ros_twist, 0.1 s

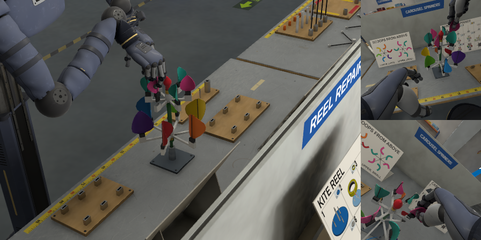R 429 33 331, 8 -2 -100, 97 -24 8, 0, tips 15 41 124, 23 53 124, 6 50 125, -10 43 56, -22 42 51. L 263 288 239, -4 -42 -91, -100 9 0, 70, tips 15 -4 125, 23 -89 125, 6 -89 125, -10 -41 66, -22 -39 60. Base. Camera 983 -1290 1139, -29 78 -55, 95 31 -5

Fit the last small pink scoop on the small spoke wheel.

right_twist: {linear: {x: -0.003, y: 0.001, z: -0.006}, angular: {x: 0.00, y: 0.00, z: 0.17}}
right_gripper: {position: 0.000}
right_thumb: {thumb_x: 0.000, thumb_y: 0.000, thumb_z: 0.000}
right_index: {index_x: 0.000, index_y: 0.000, index_z: 0.000}
right_middle: {middle_x: 0.000, middle_y: 0.000, middle_z: 0.000}
right_ring: {ring_x: 0.000, ring_y: 0.000, ring_z: 0.000}
right_little: {little_x: 0.000, little_y: 0.000, little_z: 0.000}
left_twist: {linear: {x: 0.000, y: 0.000, z: 0.000}, angular: {x: 0.00, y: 0.00, z: 0.00}}
left_gripper: {position: 0.070}
left_thumb: {thumb_x: 0.000, thumb_y: 0.000, thumb_z: 0.000}
left_index: {index_x: 0.000, index_y: 0.000, index_z: 0.000}
left_middle: {middle_x: 0.000, middle_y: 0.000, middle_z: 0.000}
left_ring: {ring_x: 0.000, ring_y: 0.000, ring_z: 0.000}
left_little: {little_x: 0.000, little_y: 0.000, little_z: 0.000}
cmd_vel: {linear: {x: 0.000, y: 0.000}, angular: {z: 0.00}}
